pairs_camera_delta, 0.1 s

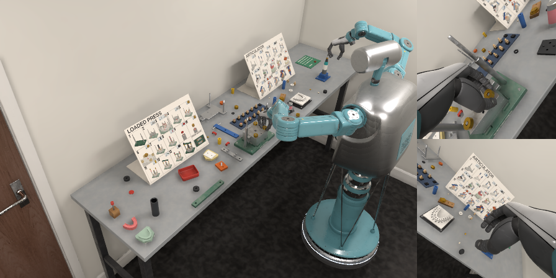R 744 -486 2267, 0 76 65, -75 -43 51, 29, tips 15 25 124, 23 69 125, 7 69 125. L 308 -63 2091, 1 77 64, 55 53 -64, 20, tips 16 -31 124, 24 -65 126, 6 -66 125. Base. Camera 1388, 0 -76 -64

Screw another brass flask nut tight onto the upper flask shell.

R: position x=+0 y=+0 z=+0 grip=-1 thumb thumb_x=+0 thumb_y=+1 thumb_z=+0 index index_x=+0 index_y=+0 index_z=+0 middle middle_x=+0 middle_y=+0 middle_z=+0 | L: position x=+0 y=-1 z=+1 rotation rx=+0.4 ry=-19.9 rz=-16.8 grip=+3 thumb thumb_x=+0 thumb_y=+2 thumb_z=+0 index index_x=+0 index_y=-1 index_z=+0 middle middle_x=+0 middle_y=-1 middle_z=+0 | base forward=+0 left=+0 turn_left=+0.0
